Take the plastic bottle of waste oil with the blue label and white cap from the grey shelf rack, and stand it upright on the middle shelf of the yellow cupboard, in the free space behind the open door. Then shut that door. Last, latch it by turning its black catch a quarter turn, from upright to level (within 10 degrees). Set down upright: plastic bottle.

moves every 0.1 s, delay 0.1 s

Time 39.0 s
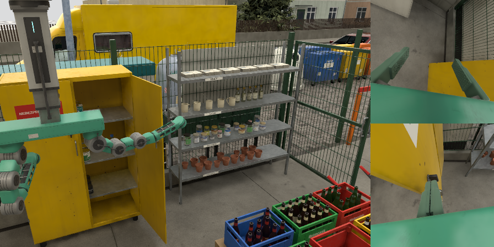C521 R454738819446564554571500570000e413710729 L192774699430571509475464590104e246758603

R500500500
hold
hold
R493501498
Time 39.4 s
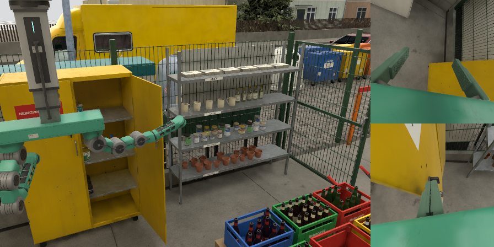C521 R454738819445564554570500571000e413710730 L192774698430571509475464590104e246758604

R487500494
R481501492
R481500491500501500500
R479500489
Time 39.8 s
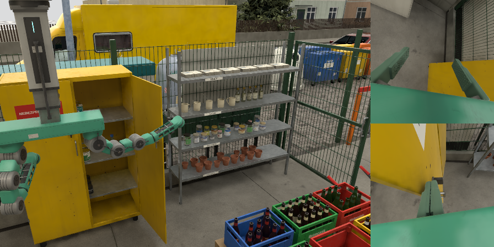C521 R449738817446564554571500571000e408718727 L192774698430571509475464590104e246759604

R475500486500501500500
R471501484500501500500
R468500483500502500500
R464500482500502500500
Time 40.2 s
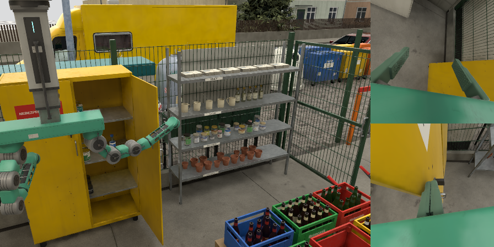C521 R441738813447565555572500569000e403726723 L192774698430571509475464590104e246759604

R461500482500502500500
R457500483500502501500
R453501484500503501500
R449501486500503501500
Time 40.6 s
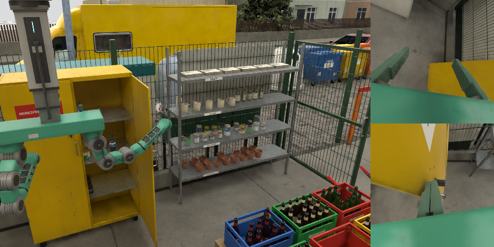C521 R424738805450565558575499566000e388739714 L192774698430571509475464590104e246759604

R445501487500503501500
R443500490500503501500
R443500492
R442500495499501500500
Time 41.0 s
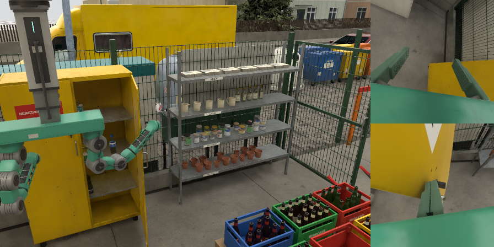C521 R406738801452564560578499563000e377745707 L192774698430571509475464590104e246759604

R442501497
R441500500
R441500501
R441500504
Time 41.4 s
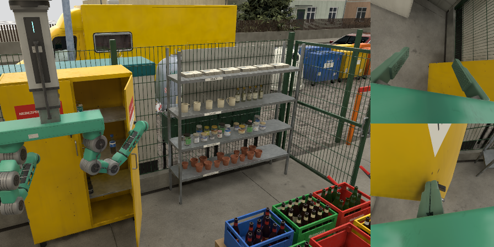C521 R384738799453565560579500562000e365751700 L192774698430571509475464590104e246759604

R442501506
R443500509
R443500510
R443500512
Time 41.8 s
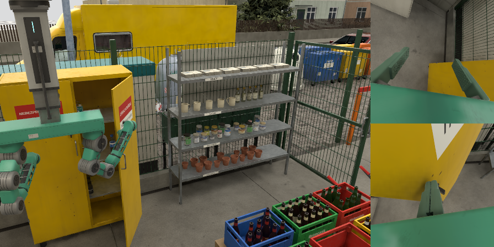C521 R361738801453565560579500562000e357754696 L192774698430571509475464590104e246759604

R443500514
R444500517
R446500520
R449500521
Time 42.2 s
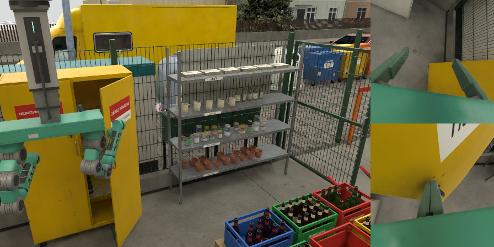C521 R337738807453565560578500562000e353755697 L192774698430571509475464590104e246758604

R451499522
R454500523
R456500525501501500500e491500523 Le500499500
R460499526
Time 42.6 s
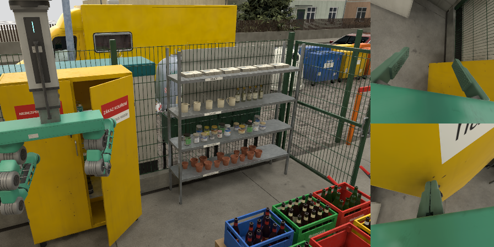C521 R320738814453565560578500562000e351755702 L192774698430571509475464590104e246758603

R461499526501502500500
R465500526500502500500
R467500526500503500500
R470500526
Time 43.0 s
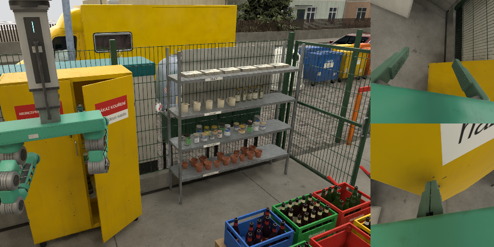C521 R303738826454565561580499560000e345753713 L192774698430571509475464590104e246758603

R471500526500502500500
R473500526500502500500
R475500526
R477499525501502501500
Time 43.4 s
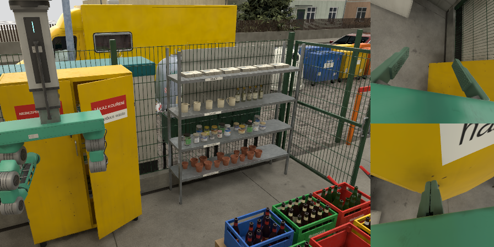C521 R294738834456565562581500558000e342750719 L192774698430571509475464590104e246758603

R479500524501502501500
R481500524500502500500
R482500524500502500500
R483499524500502500500
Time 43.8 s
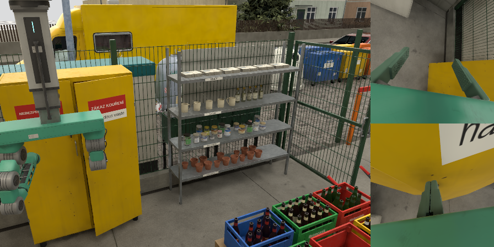C521 R285738844457565563583500556000e337745726 L192774698430571509475464590104e246758603

R484500522500502500500
R485500522
R485499521501501500500
R487500521501502500500
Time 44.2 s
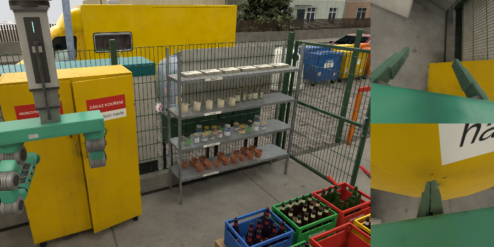C521 R278738854459565564584500554000e332739735 L192774698430571509475464590104e246758603

R488500520
R489500520
R489499519500501500500
R490499518
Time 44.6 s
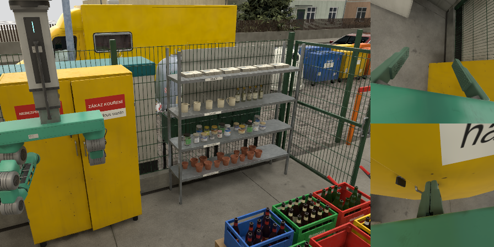C521 R273738862460564565585500553000e329734740 L192774698430571509475464590104e246758603

R491500517500502500500
R493500517
R493500516
R493500516500501500500
